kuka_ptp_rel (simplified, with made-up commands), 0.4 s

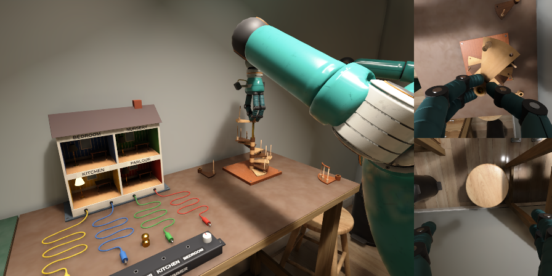R joints 93 95 -56 90 101 -98 -70, 498 -453 957, 0 0 -100, 0 100 0, 126, tips 0 -75 146, 12 74 147, -12 74 147. L joints 143 37 -106 65 -53 90 38, 563 37 1008, -7 6 -100, 98 -21 -8, 5, tips 0 11 144, 12 -7 146, -12 -14 146. Torso joints 390. Base. Camera -67 642 1183, 81 -51 -29, -54 -84 -2

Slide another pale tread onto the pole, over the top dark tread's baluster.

L: PTP_REL {A1 -0.93, A2 0.09, A3 -0.18, A4 1.28, A5 -0.61, A6 -1.50, A7 0.66}
L: GRIP(0.0)
